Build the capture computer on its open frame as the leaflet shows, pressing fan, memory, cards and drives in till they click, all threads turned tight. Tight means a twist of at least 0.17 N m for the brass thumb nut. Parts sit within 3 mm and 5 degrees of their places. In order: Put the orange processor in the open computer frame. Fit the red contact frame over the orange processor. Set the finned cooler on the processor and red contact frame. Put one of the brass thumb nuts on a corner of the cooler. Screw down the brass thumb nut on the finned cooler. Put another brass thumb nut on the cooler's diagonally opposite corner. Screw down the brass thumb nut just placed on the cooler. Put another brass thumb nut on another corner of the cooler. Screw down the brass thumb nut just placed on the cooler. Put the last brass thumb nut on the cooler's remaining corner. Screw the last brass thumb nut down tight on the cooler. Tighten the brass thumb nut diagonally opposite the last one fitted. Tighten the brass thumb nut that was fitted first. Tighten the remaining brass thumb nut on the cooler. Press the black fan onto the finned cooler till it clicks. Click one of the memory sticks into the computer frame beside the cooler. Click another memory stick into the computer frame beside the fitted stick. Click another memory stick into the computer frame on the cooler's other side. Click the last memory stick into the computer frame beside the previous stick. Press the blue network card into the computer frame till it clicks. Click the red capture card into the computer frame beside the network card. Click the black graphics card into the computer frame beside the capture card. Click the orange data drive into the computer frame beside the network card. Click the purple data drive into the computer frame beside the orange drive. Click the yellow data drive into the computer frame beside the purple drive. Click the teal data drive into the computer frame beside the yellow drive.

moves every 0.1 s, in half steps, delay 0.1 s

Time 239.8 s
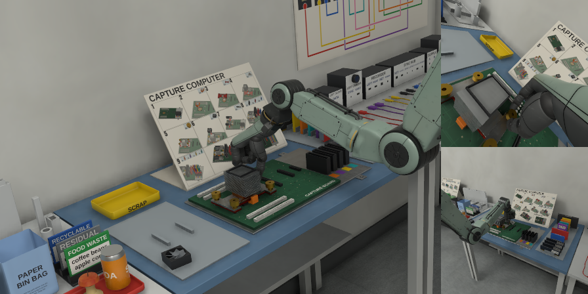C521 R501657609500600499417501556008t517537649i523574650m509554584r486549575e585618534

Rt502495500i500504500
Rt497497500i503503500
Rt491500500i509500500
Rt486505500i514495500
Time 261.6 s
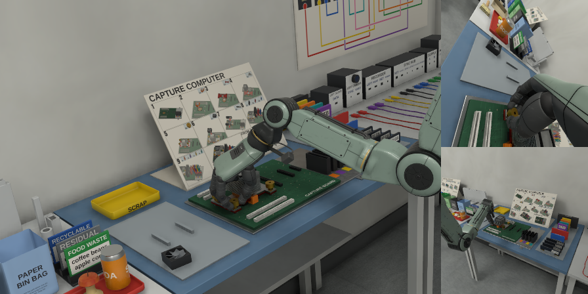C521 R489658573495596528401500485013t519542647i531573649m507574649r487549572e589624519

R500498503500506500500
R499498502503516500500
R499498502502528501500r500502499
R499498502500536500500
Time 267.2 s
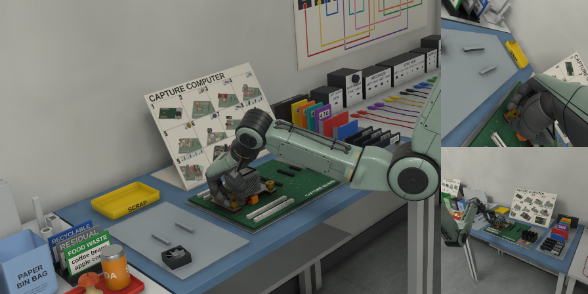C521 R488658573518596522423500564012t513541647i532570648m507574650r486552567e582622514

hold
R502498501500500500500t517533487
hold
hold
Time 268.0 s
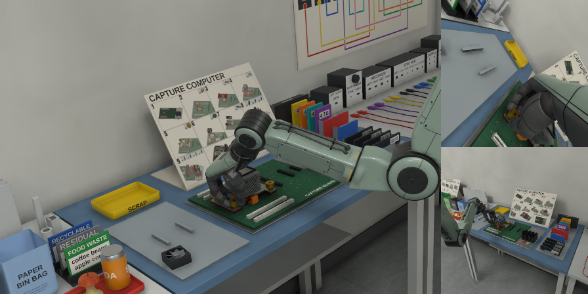C521 R488658573517596522423499564012t513540647i531570648m507574650r486552567e582622514

hold
Rt517531488i497488496m500483493
Rt508514496i498495498m500492497
Rt499500500i500500499m499500500
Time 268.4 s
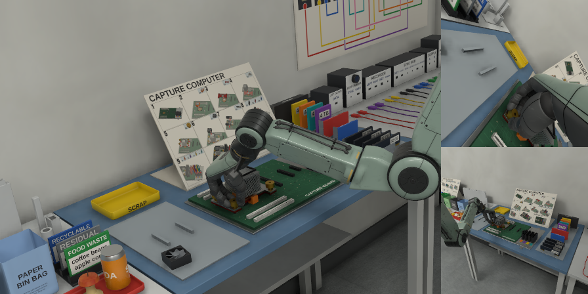C521 R488658573517596522423499563013t514540648i531570649m508574650r486552567e582622514

Ri500501500m499500500
Rt501500500m500501500
Rt502500499i500501500
Rt502499500i500502500m500502500
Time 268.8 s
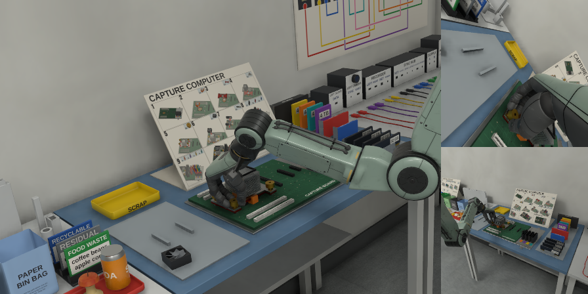C521 R488658573517596522423499564017t512538648i532571649m507576650r486552567e582622514

Rt503494500i500507500m500505499r500499502
Rt505491501i500511501m501508499r500498506
Rt505493501i499510501m501505500r500499506
Rt504497501i499504501m501501501r500499506
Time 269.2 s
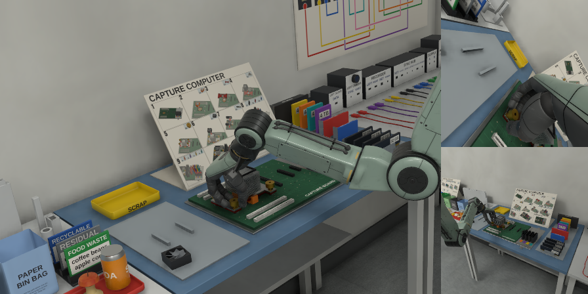C521 R488658573517596522423499564031t516531648i532580649m507582649r486550571e582622514

R503484503501504498500t502500500i499500500m500499500r500499506
R505460507t501501500i500498500m500499500r501498505
R505436507498502499500i500499500r501499504
R509418508
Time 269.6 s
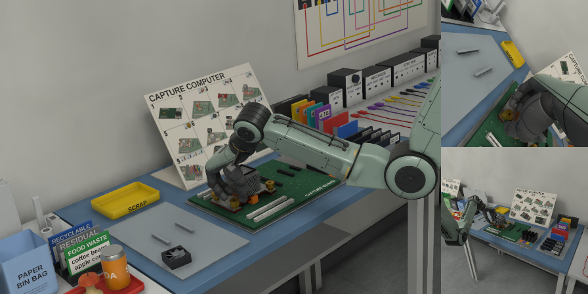C521 R489652574519596522425499566033t519530649i531582650m508582650r487549578e581622514

R520418517495498503500r500500501
R533432530491496505500
R553454546485494508500
R570478560481492513500
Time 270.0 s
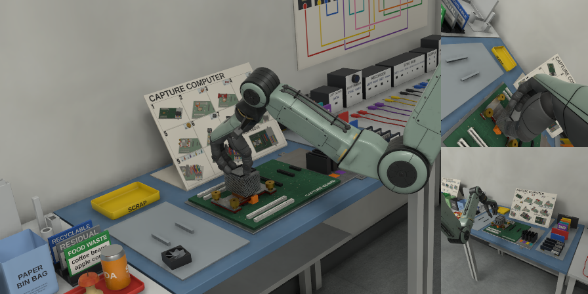C521 R494636578515597518423500564033t519530649i531582650m508582650r487549579e579620518

R576498565480492515500
R574510564481492513500
R560528553485494511500
R543548536488496508500
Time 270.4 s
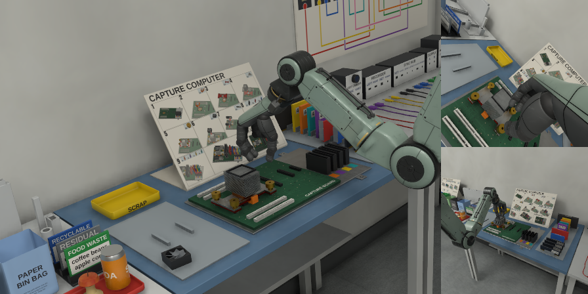C521 R509636591503600504419500559033t519530649i531582650m508582650r487549579e588622525

R523568519
R509580508
R503576500500500500500
R498556499
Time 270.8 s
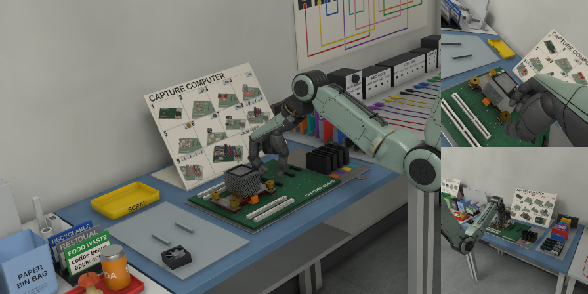C521 R514652595501600499418501558032t519530649i531582650m508582650r487549579e595624524

R498532499
hold
hold
Rt500501500m500499500
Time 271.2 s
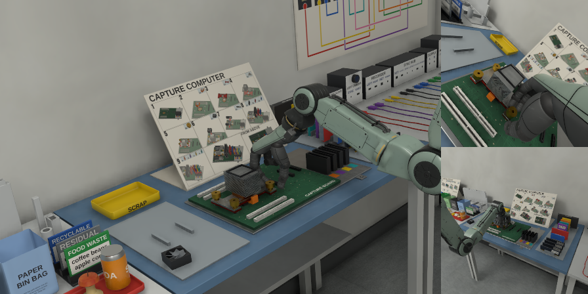C521 R514657595501600500418501557032t519530649i531582650m508582650r487549579e597625522

R500500500t500504500i500496500m500495500
Rt500507500i500493500m500492500
Rt500510500i500490500m500490500
Rt500510500i500501500m500494500
Rt500504500m500495500
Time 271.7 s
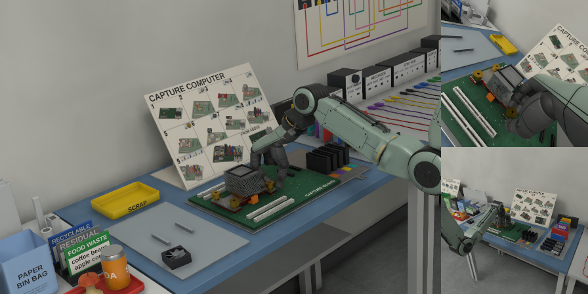C521 R514657595501600500418501558020t519537649i531578651m508574650r487549579e597625522

Rt500501499i499495499m500498499
Rt501512495i498486497m500492496r500500498
Rt502518493i498484496m500489494r500500496
Rt502522492i498484495m499488494
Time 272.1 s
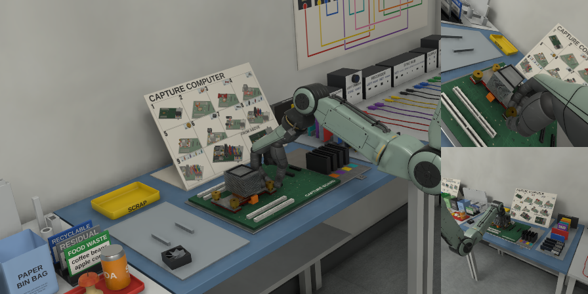C521 R514657595501600500418501558015t519541648i531577651m508572650r487549579e597625522

Rt503525491i497484495m499488495r500500496
Rt503528489i497482494m499486494r500500497
Rt504531487i496480493m499485493r500500497
Rr500501497
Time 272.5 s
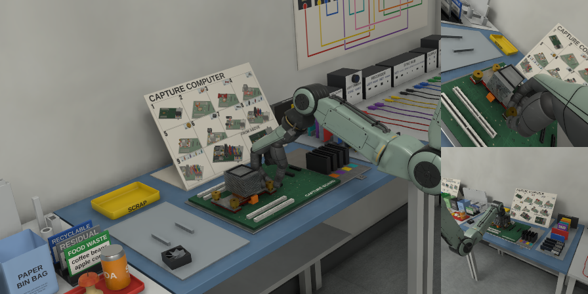C521 R513657595501600500418501558013t519542648i531576650m508570649r487549574e597625522

R503498500500502500500r500501497
R503498500500506500500r500501497
R502498501500518500500
R502498501501530498500r500501498
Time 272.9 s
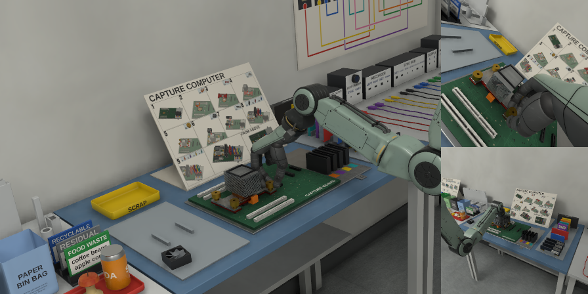C521 R513657595500600500419500559012t519542648i531576650m507570649r487550570e597625521

R502498501501536498500
R502498501500536500500r499501498
R502498501500536500500
R502498501501538498500
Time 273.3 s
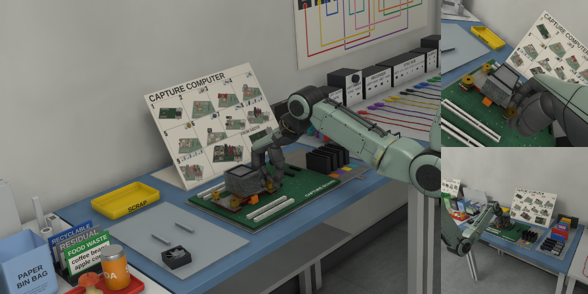C521 R513657595500600500436500577012t517542648i531576650m507570649r487551568e597625519

R502498501501538498500
R500498500500536500500i497479493m501494497r500501500
R499498502501536498500t507526490i497481494m501497499
R499498502501536498500t508523491i497483494m501499499
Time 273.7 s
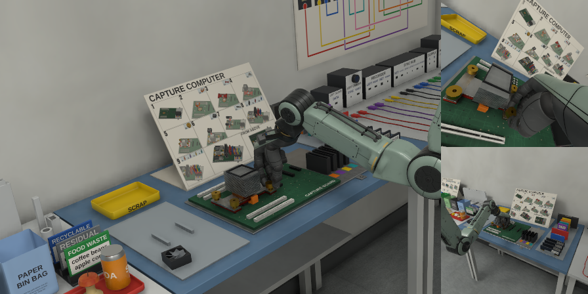C521 R514658595500600500460500592008t516543647i531575650m507564647r486551567e595625518

R497498500500536500500t509527489i496482493m500496498
R497498500500536500500i496483494
R499498502500522500500t505512497i498493498m500497499
R499498502500504500500t501500500i500501500m500499500
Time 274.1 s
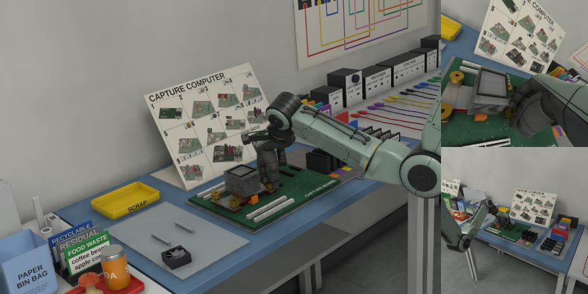C521 R514658595500600500487500599008t514543647i532574650m508566647r486552567e590624518

R499498502500494500500t501499500m500500499
R499500502500492500500i500501500m500501500
R498500499498490499500t502500500i500501500
R498500499498490499500t502499500i500503500m500502501
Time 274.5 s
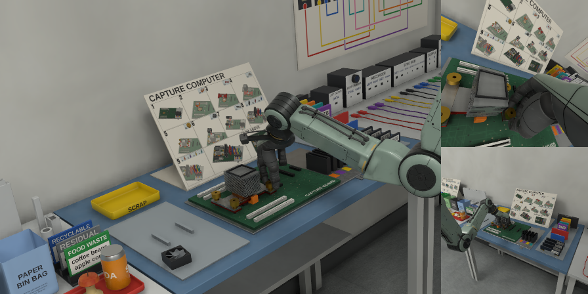C521 R514657595500600500486500599012t514540648i532576650m508566647r486552567e590624518

R500500500500490500500t502495500i500506500m500508501r500499502
R500500500500490500500t504490500i499507499m500515501r500498506
R500500500500484500500t504491501i499504500m500516502r500499506
R500500500500472500500t503496501i499500500m500507501r500499506
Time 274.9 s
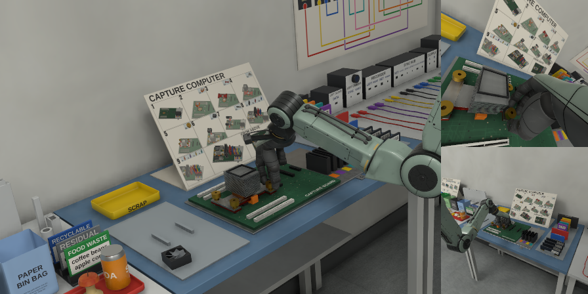C521 R513657595501600500478500598024t516535648i532581650m508575648r486551570e591624518

R501500498500466500500r501499506
R502500501500464500500r501498505
R502500501500464500500r500499504
R500500500499464502500
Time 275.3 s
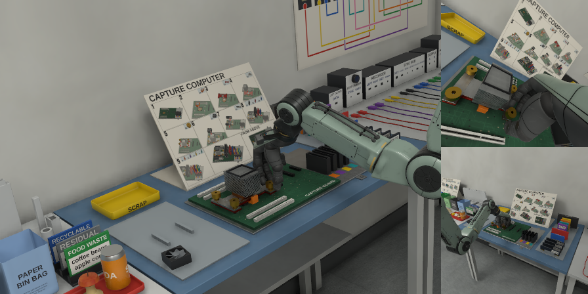C521 R513657595501600500455500589032t519531649i531581650m508582649r487549578e595625518

R500500500499464502500r500500501
R502500501500464500500t500501500i500499500
R502500501500466500500t500504500i500496500m501497500
R500500500499470502500t500508500i500492500m501493500
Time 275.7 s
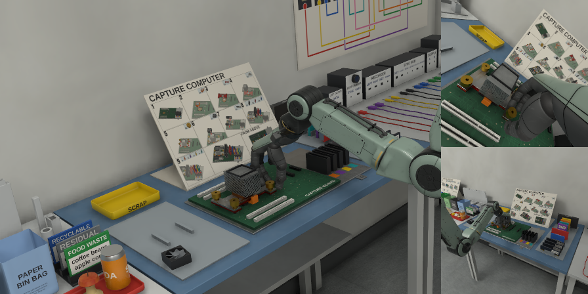C521 R514657595501600500432500574031t519531649i531581650m508582649r487549580e597625519

R500500500499480502500t500510500i500490500m500491500
R501500498500488500500t500504500i499498500
R501500498500490500500t501506498i498496498m500499499r500500499
R501502498500490500500t502519492i497489495m500495496r500500496
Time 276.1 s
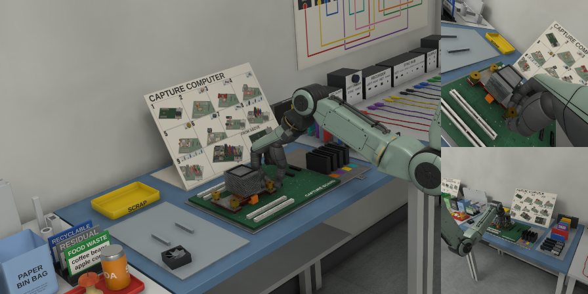C521 R513657595500600500421500561017t519539649i532576651m508573650r487549580e597625521

R503500500500492500500t504528488i498483494m499490494
R500498500500492500500t502519493i498487496m499494497r500500496
R500498500500496500500t502518494i498484496m500494498r500500497
R500498500500504500500r500500497
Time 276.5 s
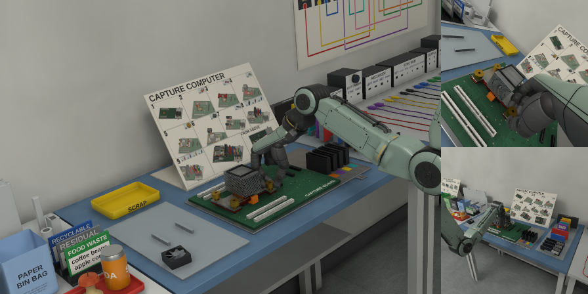C521 R514658595500600500417500555013t520542647i531577650m507571647r487549575e597625521

R500498500500508500500t502520493i498483495m500494498r500501497
R500500500500510500500t502524491i497482494m500493497r500501497
R500500500500518500500t503528489i496481493m500491497r500501497
R500498500500528500500t504530487i496480492m500491496r500501497
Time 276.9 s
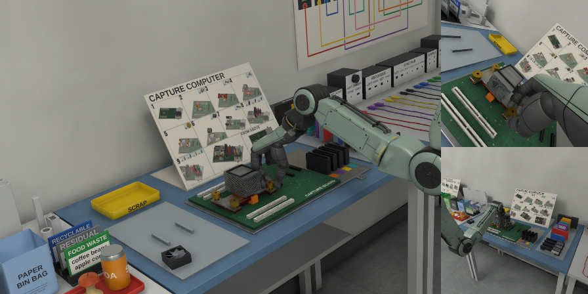C521 R514658595500600500420500560013t519541647i532576650m508571647r487550571e597625521

R500498500500534500500t504527490i496482494m499492497r500501497
R500498500501536498500t504523491i497484494m499493497
R502498501501536498500t505520493i497486495m500495498r500501498
R502500501500536500500t507523492i497485495m500493497
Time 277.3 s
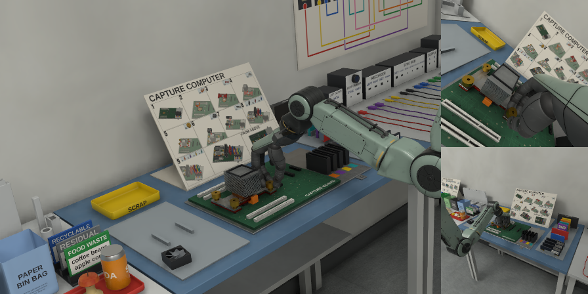C521 R513657594500600500436500577012t516542647i532575650m507572648r487551568e597625519

R503498503500538500500t508526490i496484494m500490496r500501500
R503498503501538498500t509529488i496482494m499488495
R503498503500538497500
R505498504498538499500t510530488
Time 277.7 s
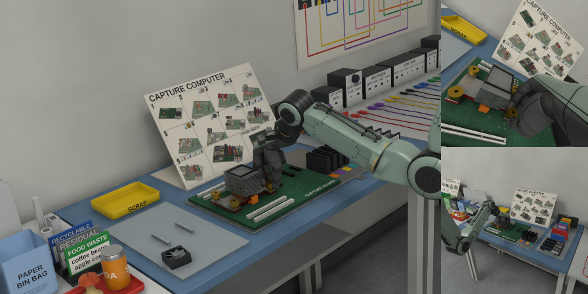C521 R513657594500600500460500591012t515542647i532574650m508572648r487552567e595625518

R505500504500538500500t511529488i495483493
R505498504501538498500
R505498504501526498500t513530487
R506498505500512497500
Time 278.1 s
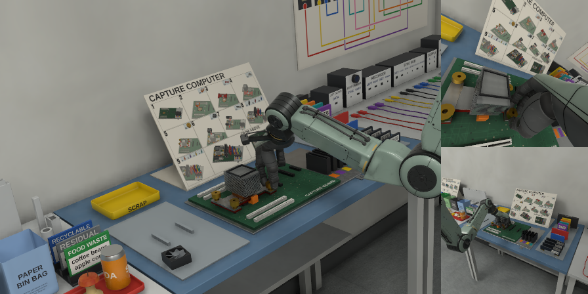C521 R513657594500600500486500599011t514542647i532573650m507572648r487552567e590624518

R507498504
R506498502500502500500
Rt515530487i495482493
R502500501500500500500
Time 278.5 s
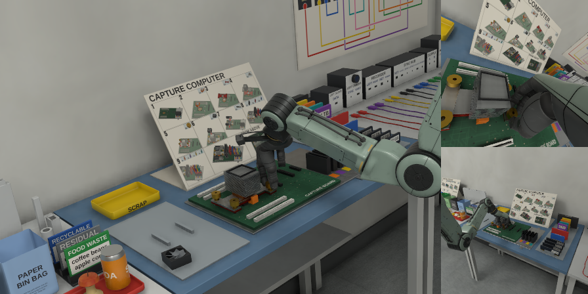C521 R513658594500600500490500600011t513542647i532573650m507572648r487552567e589624519

hold
Rt516530487
hold
hold
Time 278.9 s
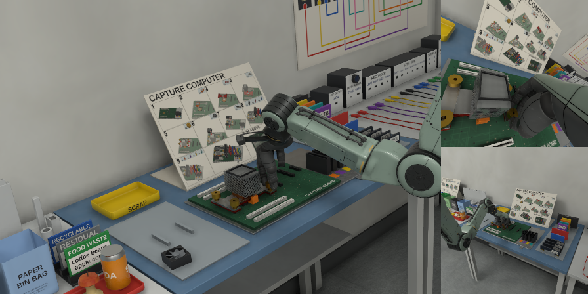C521 R512658594500600501490499599012t514542647i531573650m507572648r487552567e589624518

R500500500500500500500t516531487
hold
hold
hold
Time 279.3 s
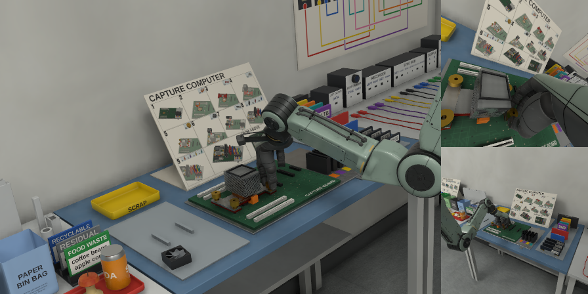C521 R512658594500600501489499599012t516542647i531573650m507572648r487552567e589624518

Rt509519493i498489496m500493497
Rt501503499i500498499m500499499
Rt499500500i500501500m500501500
Rt500499500
Ri499501500m500501500
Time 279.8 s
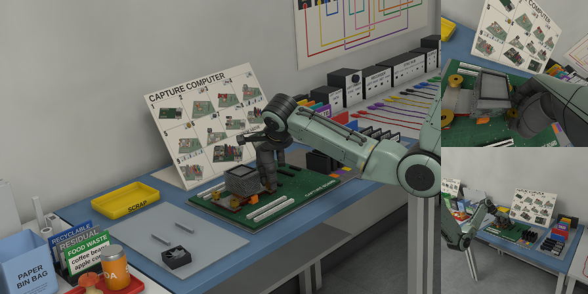C521 R512657594500600501489499599016t515540648i532575650m507574648r487552567e589624518

Rt501500500i499501500
Rt501497500i499504500m500504500
Rt503491501i499507500m501509501r500498505
Rt504490501i500507500m501509501r500497508
Rt503495501i500503500m501504501r500497508
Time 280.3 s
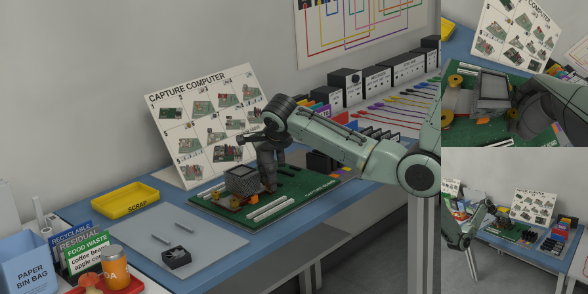C521 R512658594500600501490499599028t517534648i531581650m507581649r487550570e589624518

Rm501500500r500499506
Ri500499500m500498500r500500504
R502490501i500499500m500499500r500500503
R505470504498504499500
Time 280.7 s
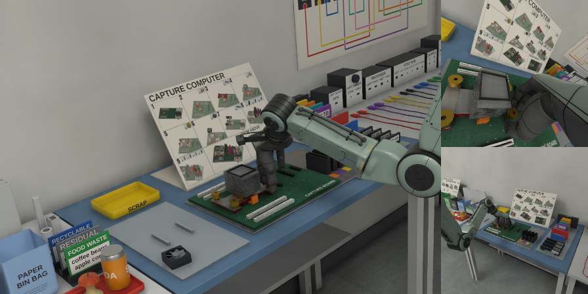C521 R512657594500600501490499599033t519530649i531582650m508582649r487549578e589624518

R506444505
R503422503
R498410499501496498500
R491406498501492498500
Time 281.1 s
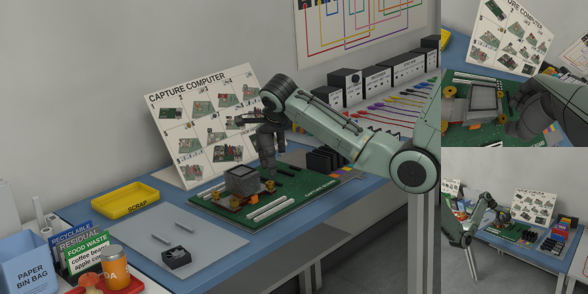C521 R513644595500600500491500600032t519531649i531582650m508582650r487548579e586622521

R484418497501486496500
R477442496502480494500
R471466494502474494500
R468488492505468494500
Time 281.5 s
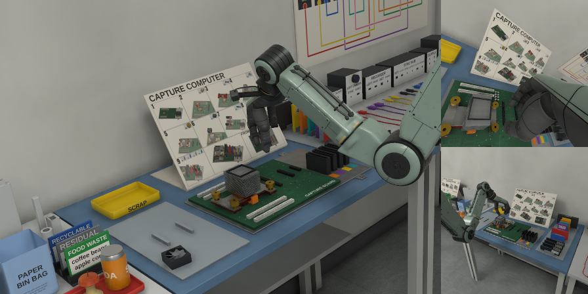C521 R509628594503600502479498598032t519531649i531582650m508582650r487548579e579619525

R465500492505466494500
R465508492505466494500
R465510492505466494500
R465512492507466495500
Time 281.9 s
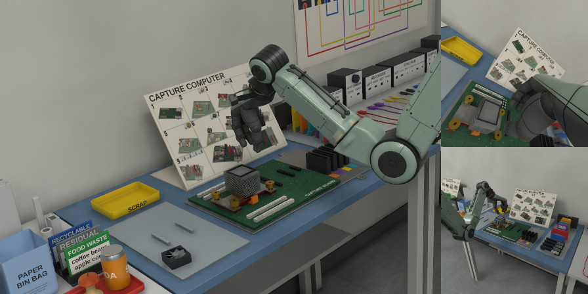C521 R502628593507599508454496589032t519531649i531582650m508582650r487548579e577618525

R467512493507464495500
R468512492504464495500
R468510492504466495500
R467510493505466494500
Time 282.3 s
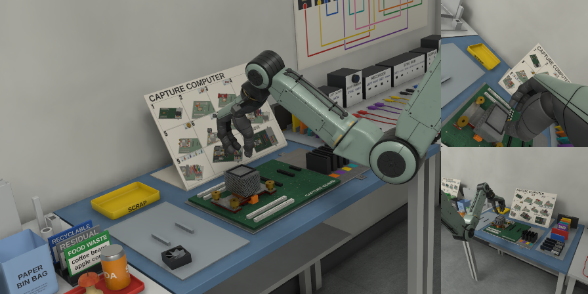C521 R495631591509599514432496573032t519531649i531582650m508582650r487548579e577618525

R465510492507466495500
R465510492505466497500
R467510493504466495500
R467510493505466494500
